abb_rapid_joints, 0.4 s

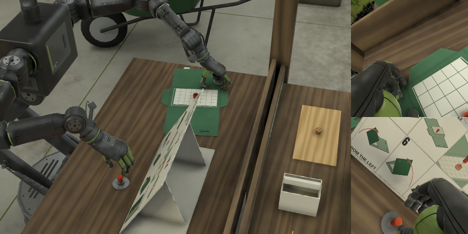R joints 81 82 -75 107 -101 61 -160, 478 -399 84, 0 1 -100, 99 13 0, 34, tips 15 22 124, 21 71 125, 4 71 125, -12 72 122, -28 74 109. L joints 95 28 -110 68 76 -47 60, 667 163 -2, -3 -15 -99, -99 -11 4, 29, tips 16 -17 107, 16 -77 107, 6 -44 74, -10 -40 66, -22 -39 59. Torso joints 313. Base. Camera 1008 -1416 1248, -23 72 -65, 96 28 -4
T_ROB_R: MoveAbsJ [80.9,82.2,-74.5,107.1,-101.0,61.3,-160.0], vmax, fine, tool0;
T_ROB_R: g_MoveTo 33.7;
T_ROB_R: Set_thumb [14.9,22.3,124.5];
T_ROB_R: Set_index [21.0,70.9,125.4];
T_ROB_R: Set_middle [4.1,71.1,125.1];
T_ROB_R: Set_ring [-12.4,72.1,121.7];
T_ROB_R: Set_little [-27.5,73.9,109.2];
T_ROB_L: MoveAbsJ [94.6,28.3,-110.4,68.0,75.7,-46.7,59.9], vmax, fine, tool0;
T_ROB_L: g_MoveTo 28.5;
T_ROB_L: Set_thumb [16.2,-16.8,106.6];
T_ROB_L: Set_index [16.0,-76.9,107.4];
T_ROB_L: Set_middle [6.1,-43.7,74.4];
T_ROB_L: Set_ring [-9.8,-40.1,66.2];
T_ROB_L: Set_little [-21.7,-38.8,59.5];
Set_torso [313.3];
Set_base [0.0,0.0,0.0];

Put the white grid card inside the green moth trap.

T_ROB_R: g_MoveTo 33.5;
T_ROB_R: Set_thumb [15.2,22.5,125.1];
T_ROB_R: Set_index [20.9,71.1,125.5];
T_ROB_R: Set_middle [4.1,71.1,125.2];
T_ROB_R: Set_ring [-12.5,72.5,121.8];
T_ROB_R: Set_little [-27.5,73.7,109.2];
T_ROB_L: MoveAbsJ [96.3,34.4,-111.4,81.9,69.4,-47.9,67.9], vmax, fine, tool0;
T_ROB_L: Set_thumb [16.3,-16.3,106.2];
T_ROB_L: Set_index [16.0,-74.8,107.4];
T_ROB_L: Set_middle [6.1,-43.7,74.5];
T_ROB_L: Set_ring [-9.9,-40.1,65.6];
T_ROB_L: Set_little [-21.5,-38.8,59.5];
Set_base [-0.1,-0.1,0.0];
